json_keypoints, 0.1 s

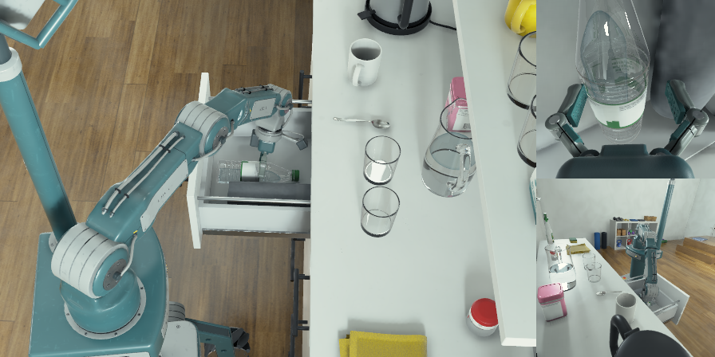R 382 450 52, -21 -40 -89, -12 -89 43, 70. Base. Camera 278 -744 1698, 6 58 -81, 100 -9 1
{"arm": {"points": [407.3, 498.5, 159.1, 387.3, 490.5, 32.8, 376.6, 410.3, 71.4]}, "base": [0.0, 0.0, 0.000]}

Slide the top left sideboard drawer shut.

{"arm": {"points": [404.9, 496.3, 197.0, 385.1, 486.4, 70.8, 374.3, 406.5, 110.9]}, "base": [0.0, -0.1, 0.000]}
